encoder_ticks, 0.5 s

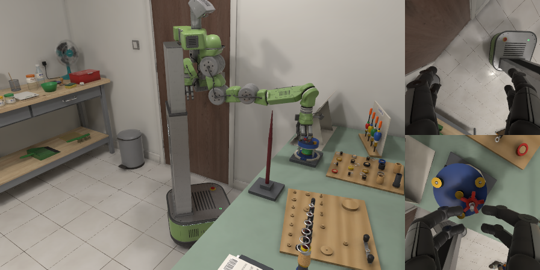R joints 36 14 71 19 47 -130 116, 500 -499 135, 0 0 -100, -26 -97 0, 29, tips 18 -22 131, 18 23 131, -18 23 131, -18 -22 131. L joints 99 -58 94 78 119 149 110, 36 472 123, 0 0 -100, 0 -100 0, 126, tips 18 74 147, 18 -74 147, -18 -74 147, -18 74 147. Torso joints 707. Base. Camera -283 -1812 820, 16 90 -41, 98 -19 -3
2455,2207,2856,2259,2586,566,3371,29,18,-22,131,18,23,131,-18,23,131,-18,-22,131,3177,1384,3114,2933,3401,3743,3297,126,18,74,147,18,-74,147,-18,-74,147,-18,74,147,707,0,0,2048

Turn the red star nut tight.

2473,2288,2702,2360,2617,522,2640,29,18,-22,131,18,23,131,-18,22,131,-18,-22,131,3177,1384,3114,2932,3402,3743,3297,126,18,74,147,18,-74,147,-18,-74,147,-18,74,147,707,0,0,2048
